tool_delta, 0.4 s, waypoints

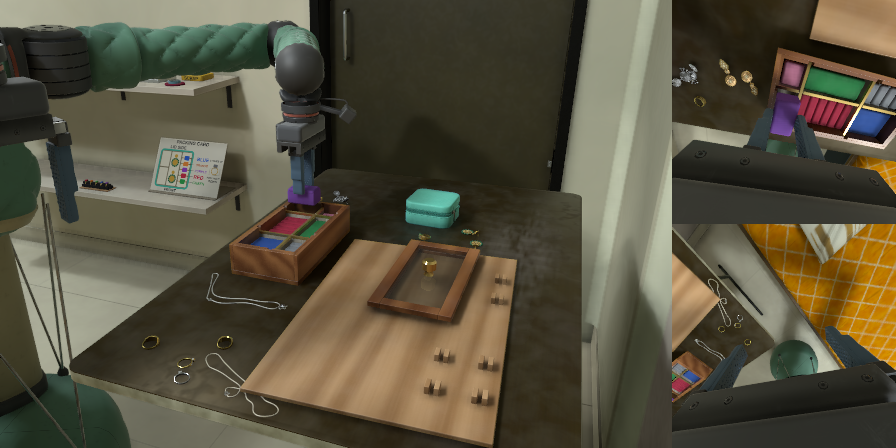R -298 195 474, 0 100 0, -72 0 -70, 110. L -64 347 1034, 0 100 0, -37 0 -93, 31. Camera 441, 0 38 92, 100 1 0

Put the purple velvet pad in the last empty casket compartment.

R500500500500500500500 L501502502500500500491
